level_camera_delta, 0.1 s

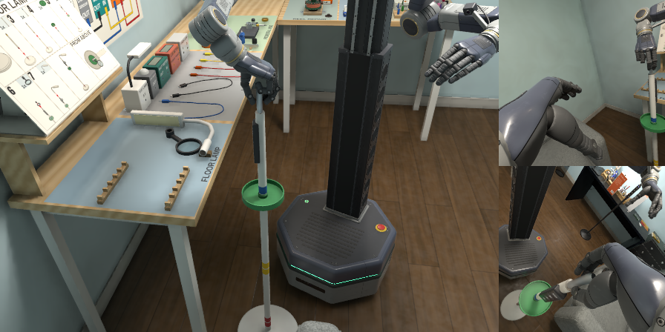R 1 508 968, 0 100 0, 97 0 22, 19, tips 15 30 124, 24 64 126, 6 64 125, -10 40 66, -21 39 59. L 432 455 935, -63 77 -7, 54 50 68, 96, tips 15 12 123, 21 -106 124, 4 -106 125, -13 -107 122, -28 -104 102. Base. Camera 1604, -3 60 80, 100 5 0

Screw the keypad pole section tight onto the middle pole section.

R500500500500449500499t500500500i500500500m500500500l500500500 L500500500 B500500500
